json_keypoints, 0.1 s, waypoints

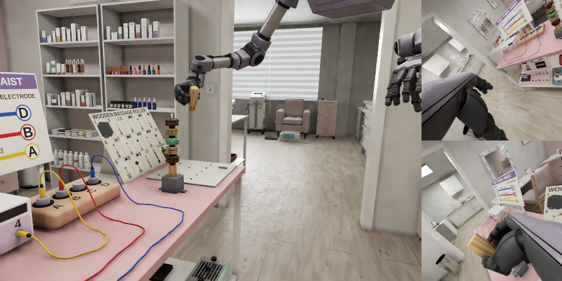R 485 -331 1093, 20 89 -40, 97 -25 -8, 24, tips 15 25 124, 22 65 125, 5 65 125, -12 43 56, -28 40 51. L 292 316 1097, 20 14 -97, -97 19 -17, 96, tips 15 12 123, 26 -105 124, 5 -106 125, -16 -106 122, -40 -102 103. Base. Camera 1165 587 1141, -63 -75 -18, -77 64 1
{"right": {"points": [461.1, -438.5, 1142.0, 463.1, -325.8, 1095.2, 506.0, -336.7, 1091.8], "thumb": [14.9, 25.4, 124.2], "index": [22.0, 64.7, 125.1], "middle": [5.0, 64.9, 125.0], "ring": [-11.8, 42.6, 55.6], "little": [-27.7, 40.1, 50.8]}, "left": {"points": [267.6, 298.6, 1213.6, 236.0, 327.1, 1087.3, 348.0, 304.6, 1107.5], "thumb": [15.0, 12.0, 123.1], "index": [25.9, -105.4, 124.4], "middle": [5.0, -106.2, 125.3], "ring": [-16.1, -106.3, 121.7], "little": [-39.7, -102.0, 103.2]}, "base": [0.0, 0.0, 0.000]}

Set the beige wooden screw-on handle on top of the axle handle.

{"right": {"points": [464.0, -438.7, 1137.6, 477.1, -326.6, 1094.4, 506.1, -334.7, 1092.6], "thumb": [16.1, 42.3, 119.3], "index": [21.1, 55.2, 122.5], "middle": [5.0, 56.4, 122.0], "ring": [-11.6, 42.6, 55.5], "little": [-27.5, 40.1, 50.8]}, "left": {"points": [267.8, 298.5, 1215.2, 235.9, 326.7, 1088.9, 348.1, 305.0, 1109.0]}, "base": [0.1, -0.1, 0.000]}
